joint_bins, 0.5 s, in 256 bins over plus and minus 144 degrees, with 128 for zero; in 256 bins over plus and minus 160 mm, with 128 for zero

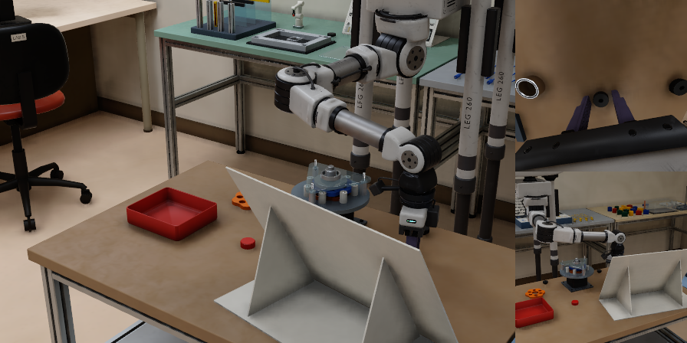R joints 20 88 -97 99 -93 83 -26, 690 253 794, -1 0 -100, -96 -27 1, 38. Torso joints 597. Base. Camera 2000 778 1591, -75 -52 -40, -56 83 -1

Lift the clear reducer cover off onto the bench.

131 134 134 131 134 133 131 133 128 128 128 128
